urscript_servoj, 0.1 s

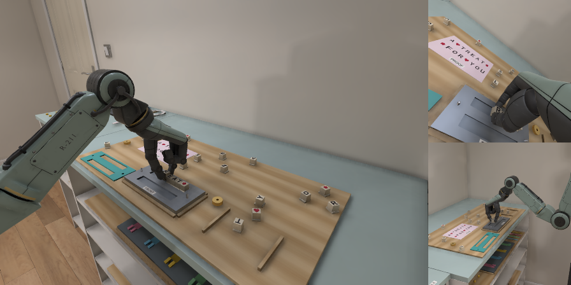R joints -52 7 120 -2 -93 1, 374 395 909, -3 -6 -100, 64 76 -6, 3, tips 19 40 149, 22 72 150, 8 53 84, -13 49 75. Torso joints 656. Base. Camera 558 -117 1220, -9 91 -40, 100 10 -1
servoj([-0.9082, 0.1236, 2.0907, -0.0354, -1.6305, 0.0212])
rq_move(249)
set_thumb([0.019, 0.040, 0.149])
set_index([0.022, 0.072, 0.150])
set_middle([0.008, 0.053, 0.084])
set_ring([-0.013, 0.049, 0.075])
set_torso([0.656])
set_base([0.000, 0.000, 0.0000])

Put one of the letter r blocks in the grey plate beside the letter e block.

servoj([-0.9057, 0.1065, 2.0969, -0.0334, -1.5945, 0.0208])
rq_move(255)
set_thumb([0.020, 0.044, 0.148])
set_index([0.022, 0.068, 0.149])
set_base([0.000, 0.000, 0.0001])
